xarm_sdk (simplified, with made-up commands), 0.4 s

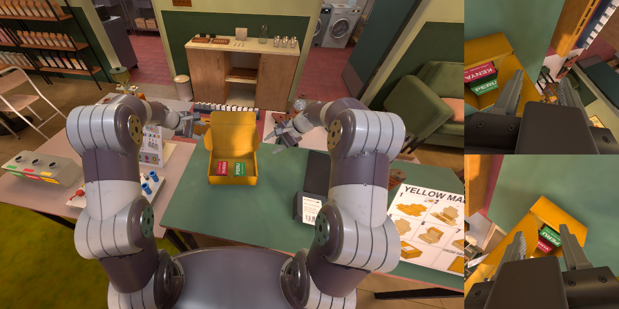R 532 -167 159, 25 44 -86, -71 -52 -47, 52. L 589 136 184, 47 -47 -74, 81 -10 58, 54. Base. Head 0 49. Camera 21 0 679, 66 0 -75, 0 -100 0
right.set_servo_cartesian([532.5, -167.3, 159.4, -151.3, 10.9, -47.9])
right.set_gripper_position(473)
left.set_servo_cartesian([589.2, 135.6, 183.5, 142.0, 19.7, 68.4])
left.set_gripper_position(490)
base.move(0.0, 0.0, 0.0)
head.move(0.0, 48.7)

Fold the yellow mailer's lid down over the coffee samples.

right.set_servo_cartesian([576.6, -142.5, 171.3, -145.6, 26.5, -66.2])
left.set_servo_cartesian([590.0, 131.1, 177.9, 143.8, 25.2, 66.2])
base.move(-0.1, 0.1, 0.0)
